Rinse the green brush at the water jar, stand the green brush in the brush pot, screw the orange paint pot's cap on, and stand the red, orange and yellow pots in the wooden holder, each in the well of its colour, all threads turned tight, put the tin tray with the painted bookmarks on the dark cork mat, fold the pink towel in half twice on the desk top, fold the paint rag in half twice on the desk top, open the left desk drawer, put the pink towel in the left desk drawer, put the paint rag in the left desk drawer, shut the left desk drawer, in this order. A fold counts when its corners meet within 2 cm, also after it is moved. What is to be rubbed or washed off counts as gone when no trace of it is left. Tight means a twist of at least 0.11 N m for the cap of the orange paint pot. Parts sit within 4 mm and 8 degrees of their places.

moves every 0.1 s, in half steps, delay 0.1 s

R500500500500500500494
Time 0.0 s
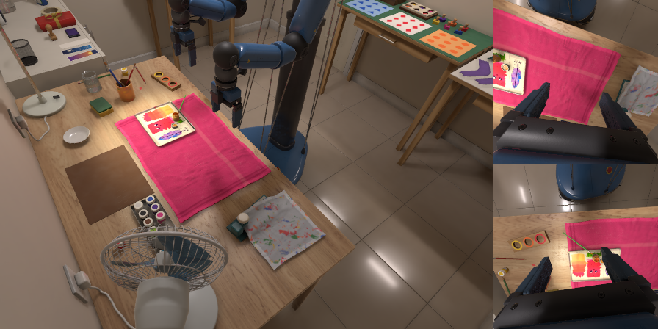C550 R445673536500600500568500427094e496639592 L491673446500600500568500427094e550633497

R498500498500496500500
R496500496500488500481
R493500491500478500500
R489500487500470500473
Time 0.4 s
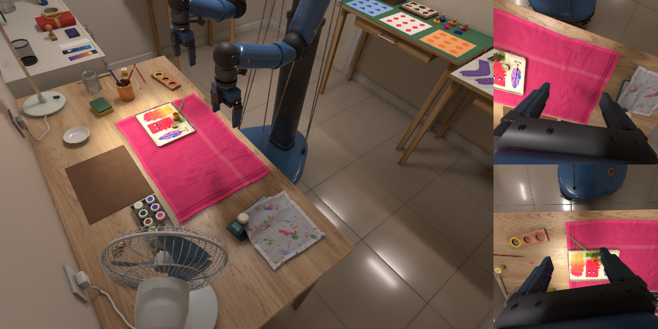C550 R444673535500600500573500431081e496639591 L491673446500600500568500427094e550633497

R487500485500466500500
R487500485500466500487
R487500483500466500500
R487500483500466500487
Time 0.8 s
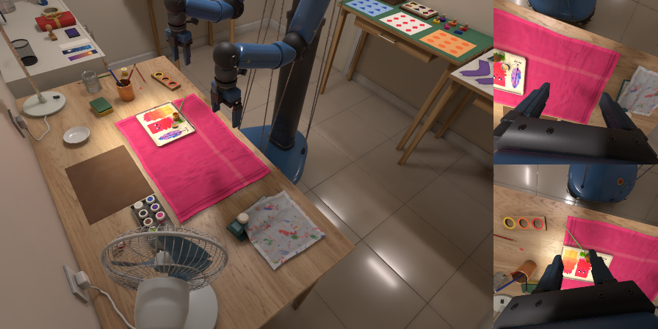C550 R441673531500600500589500455049e492638587 L491673446500600500568500427094e550633497

R487500485500466500500
R485500485500464500490
R487500487500466500500
R489500489500472500496
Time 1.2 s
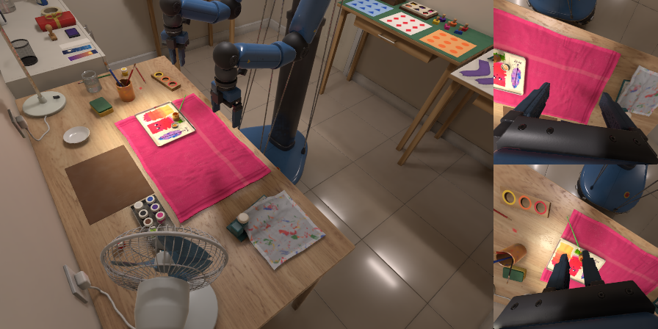C550 R438674528500600500597500477026e490638585 L491673446500600500568500427094e550633497

R491500489498478500500
R494500494498484500500
R498500498500490500500
hold
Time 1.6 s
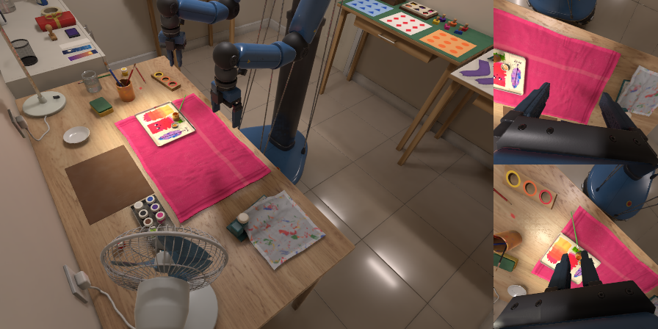C550 R437674526500600500600500493022e488637583 L491673446500600500568500427094e550633497

R500498500
hold
hold
R500502500 L500502500
R500512500e500512500 L500510500e500512500
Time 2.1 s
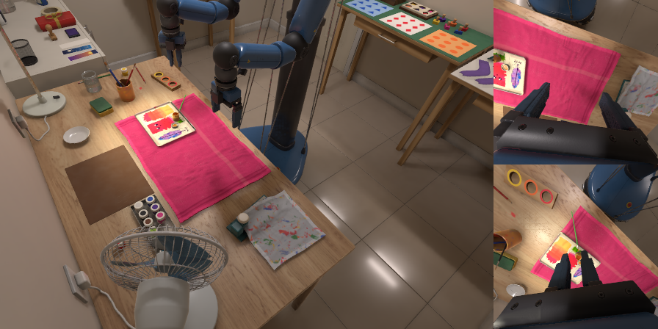C550 R436674526500600500600500494022e488637583 L491673446500600500568500427094e550633497

R500524500e500526500 L500522500e500526500
R500534500e500536500 L500534500e500538500
R500542500e500540500 L500542500e502540500
R500550500e502542502 L500552500e502542502
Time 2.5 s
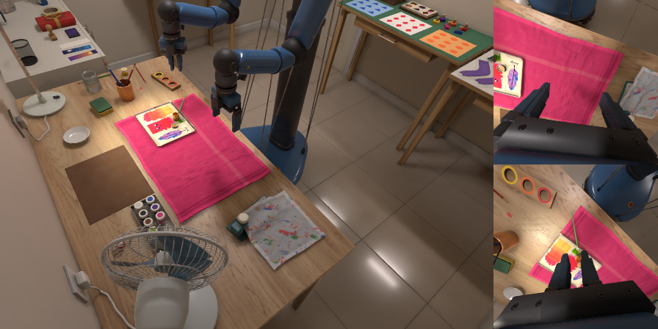C550 R436680526500600500600500493022e488642583 L491680446500600500568500427094e550637497

R500550500e502542502 L500550500e502542502
R500542500e500542500 L502542502e502542500
R502540500e500542500 L502538502e500542500
R500540500e500542500 L500540500e500542500
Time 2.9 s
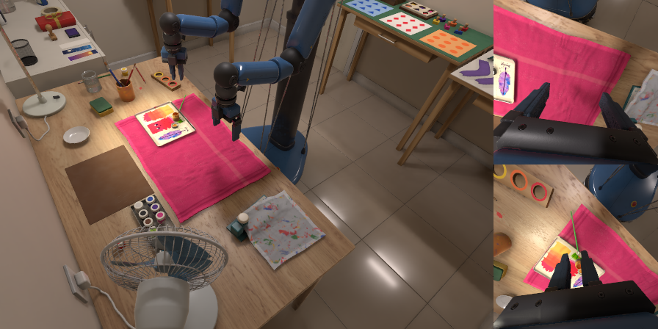C550 R436691526500600500600500493022e488651583 L491690446500600500568500427094e550647497

R500540500e500542500 L500540500e500542500
R500540500e500542500 L500540500e500542500
R500540500e500542500 L500540500e500542500
R500540500e500542500 L500540500e500542500
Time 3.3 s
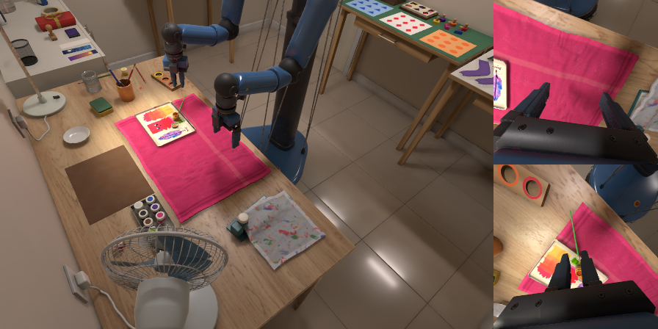C550 R436701526500600500600500493022e488663583 L491701446500600500568500427094e550659497

R500542500e500542500 L500542500e500542500
R500542500e500542500 L500542500e500542500
R500540500e500542500 L500540500e500542500
R500540500e500542500 L500540500e500542500
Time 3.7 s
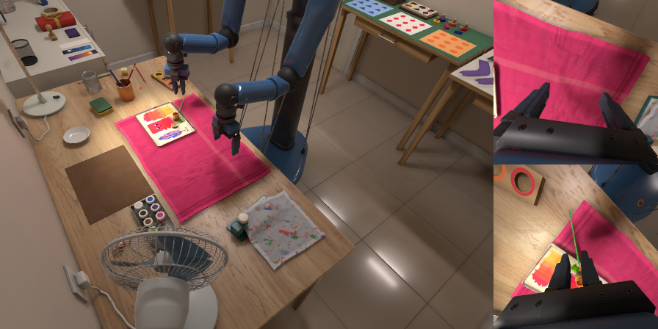C550 R436711526500600500600500493022e488672583 L491710446500600500568500427094e550668497

R500540500e500542500 L500540500e500542500
R502534500e500542500 L500534500e500540500
R502524500e498538498 L502524500e498538498
R500512500e498522498 L502512500e500522500
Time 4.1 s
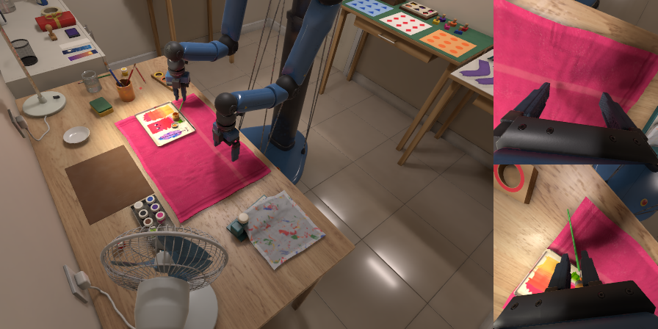C550 R437718526500600500600500493022e488679583 L491717446500600500568500427094e550675497

L500504500
hold
hold
hold
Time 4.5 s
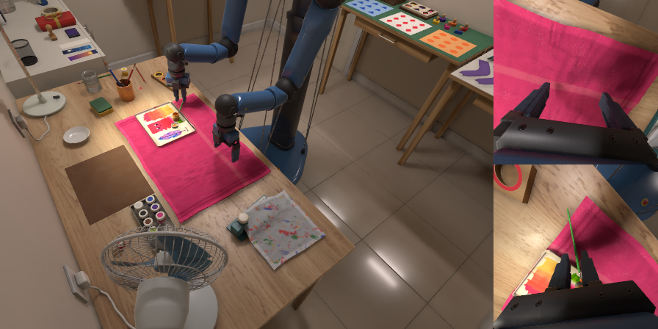C550 R436718526500600500600500493022e488682583 L491718446500600500568500427094e550678497

R500516500500500500497
R500530500
R500534502
R502530502
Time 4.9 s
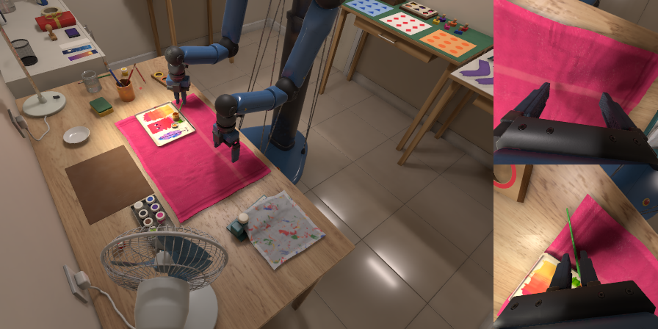C550 R436723526500600500600500494019e489682583 L491718446500600500568500427094e550678497

R502518500
R500506500
hold
R500500500500500500481
hold
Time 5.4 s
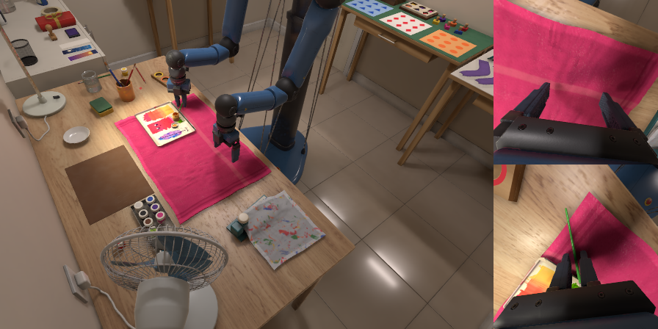C550 R436726526500600500600500494019e489682584 L491718446500600500568500427094e550678497

hold
hold
hold
hold
hold
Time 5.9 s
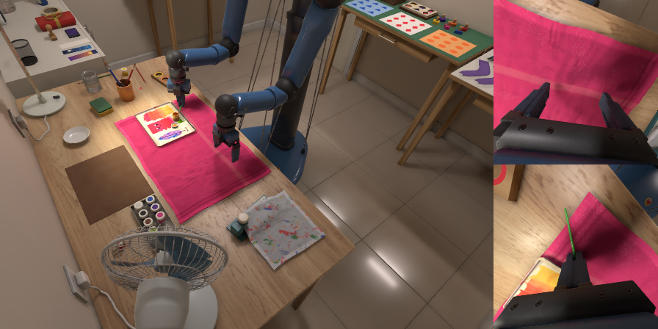C550 R436726526500600500600500494004e489682584 L491718446500600500568500427094e550678497

hold
R496480502498500500500
R492458501494500502500
R490450501492500501500
R492456503494500500500
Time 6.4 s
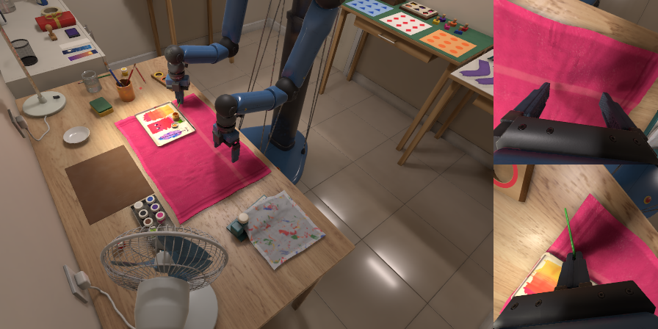C550 R435720526499600497600500493004e489682584 L491718446500600500568500427094e550678497

R496474502
R498492500
hold
hold
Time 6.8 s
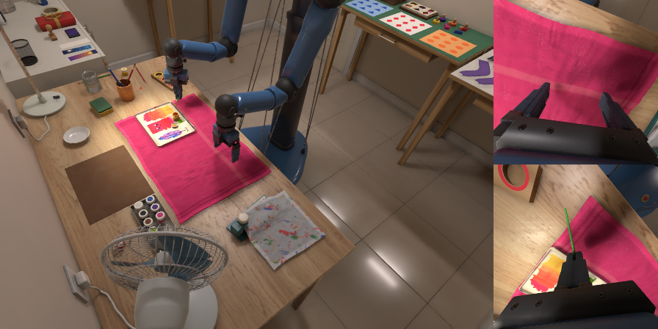C550 R434715526500600495600500494004e488682584 L491718446500600500568500427094e550678497

R494492500494506502500
R488482499488512503500
R482472499482518505500
R476466498477524506500
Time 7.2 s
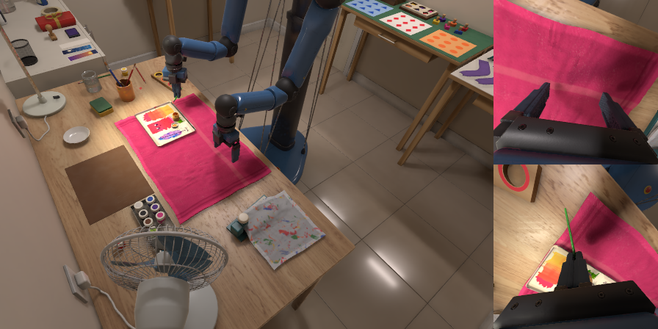C550 R432713526498599489599501487004e488682584 L491718446500600500568500427094e550678497

R472464500476528504500
R472462498474528502500
R470462498474526502500
R468462500476526502500
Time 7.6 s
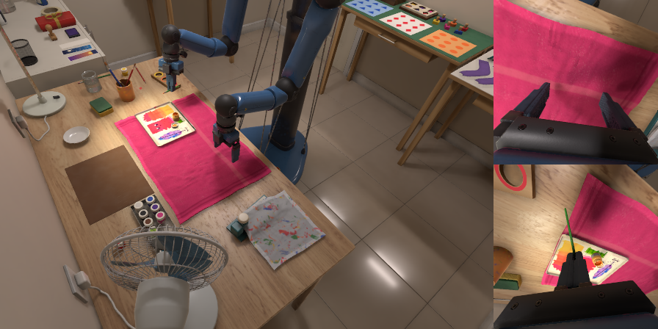C550 R426705526491595471594499467004e489683587 L491718446500600500568500427094e550678497

R468462502476528500500
R468464504474528498500
R468464504474526498500
R466464504474526498500
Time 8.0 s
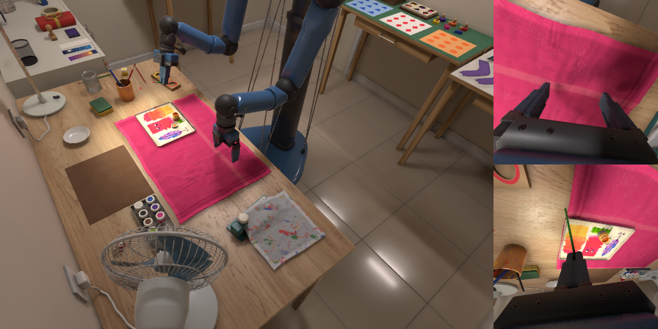C550 R419696526483588456585491449004e488683589 L491718446500600500568500427094e550678497

R464466503476526496500
R464468503476526494500
R464470505474526492500
R463472507475526490500
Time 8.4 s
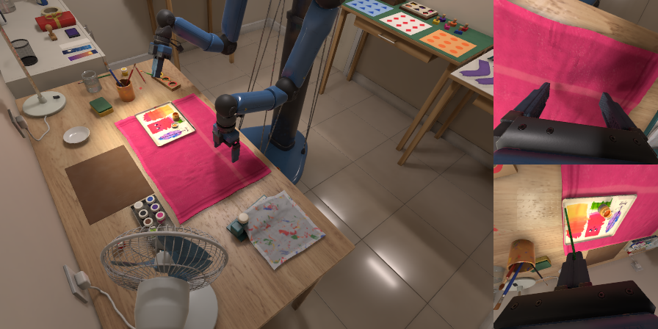C550 R411689527476579444573477436004e487683591 L491718446500600500568500427094e550678497

R461474507475526490500
R461474507475526488500
R461476507475524486500
R461480507475522486500
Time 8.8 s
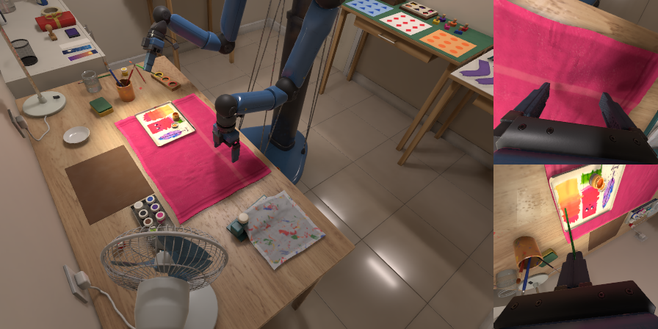C550 R401683529471569433555455429004e484682592 L491718446500600500568500427094e550678497

R459482509475522486500
R459482511477524484500
R459482511477522484500
R459482511475522484500
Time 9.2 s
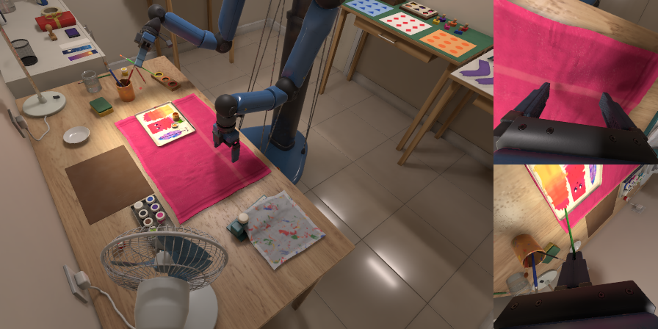C550 R393679531467561428538439431004e481682592 L491718446500600500568500427094e550678497

R459484513473520482500
R457484513475520482500
R455484513475520482500
R459486513477518482500
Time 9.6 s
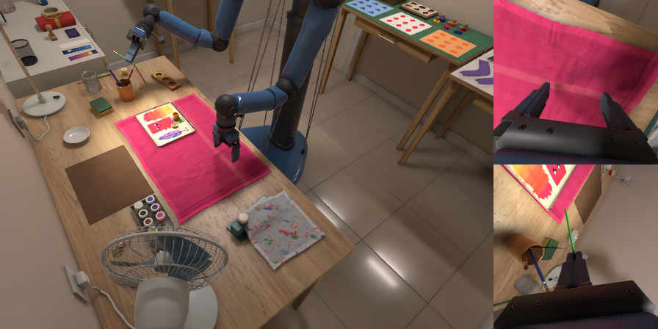C550 R383675534462549422516420442004e476680594 L491718446500600500568500427094e550678497

R475492510485510489500
hold
hold
hold
